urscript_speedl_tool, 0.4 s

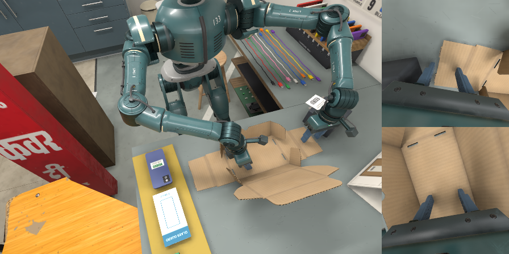R 154 707 350, 36 93 7, 19 0 -98, 60. L 419 704 433, -9 100 -3, -95 -9 -29, 50. Base. Camera 724, -6 81 58, 100 7 0

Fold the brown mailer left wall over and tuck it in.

speedl(in_tool([0.009, -0.002, 0.006, 0.00, 0.00, 0.00]), a=5) # right
rq_move(115) # right
speedl(in_tool([0.001, 0.029, 0.016, -0.11, -0.01, 0.00]), a=5) # left
rq_move(138) # left
set_base([0.000, 0.000, 0.000])
